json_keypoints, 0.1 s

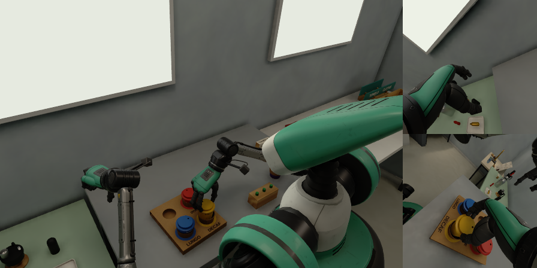R 365 -1 108, -1 0 -100, 13 99 0, 47, tips 15 12 125, 24 74 126, 6 74 125, -10 43 56, -22 42 51. L 588 262 212, 34 3 -94, -94 -7 -34, 80, tips 15 1 124, 24 -94 125, 7 -94 125, -10 -40 66, -22 -39 59. Base. Camera -85 537 852, 56 -63 -54, -73 -68 3
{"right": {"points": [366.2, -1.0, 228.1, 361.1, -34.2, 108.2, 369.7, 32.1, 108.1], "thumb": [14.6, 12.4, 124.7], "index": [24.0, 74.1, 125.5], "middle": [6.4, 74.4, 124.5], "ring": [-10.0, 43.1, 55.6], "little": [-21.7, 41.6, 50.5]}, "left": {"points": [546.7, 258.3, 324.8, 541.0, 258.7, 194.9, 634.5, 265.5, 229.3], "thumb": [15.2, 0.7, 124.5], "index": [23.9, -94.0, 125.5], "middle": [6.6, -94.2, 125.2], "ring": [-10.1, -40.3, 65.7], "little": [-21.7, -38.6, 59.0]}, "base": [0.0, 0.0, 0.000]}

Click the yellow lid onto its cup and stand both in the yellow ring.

{"right": {"points": [365.3, -1.7, 238.0, 361.2, -27.5, 118.0, 367.9, 24.1, 118.0], "thumb": [15.2, 25.6, 123.4], "index": [23.5, 68.0, 124.1], "middle": [6.3, 67.9, 122.8], "ring": [-10.3, 42.6, 55.8], "little": [-21.0, 40.8, 51.1]}, "left": {"points": [546.6, 258.2, 324.8, 541.0, 258.7, 194.9, 634.5, 265.5, 229.3], "thumb": [15.3, 0.6, 124.5], "index": [23.9, -94.0, 125.4], "middle": [6.6, -94.4, 125.2], "ring": [-10.2, -40.4, 65.3], "little": [-21.2, -38.5, 58.9]}}
